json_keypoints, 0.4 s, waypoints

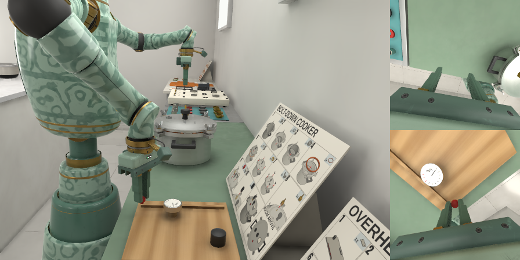R 223 -416 57, 1 0 -100, -60 -80 -1, 16. L 411 329 254, 0 0 -100, -13 -99 0, 60. Base. Camera 242 -1114 422, 15 95 -27, 99 -14 4
{"right": {"points": [221.9, -415.9, 176.7, 234.1, -401.5, 56.8, 212.2, -430.5, 56.6]}, "left": {"points": [411.7, 328.5, 374.3, 406.2, 289.0, 254.2, 416.4, 368.5, 254.3]}, "base": [0.0, 0.0, 0.000]}

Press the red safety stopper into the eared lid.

{"right": {"points": [249.1, -296.5, 241.0, 255.3, -288.0, 121.0, 243.0, -304.3, 120.9]}, "left": {"points": [411.7, 328.9, 374.1, 406.2, 289.3, 254.1, 416.5, 368.9, 254.2]}, "base": [-0.2, 0.1, 0.000]}
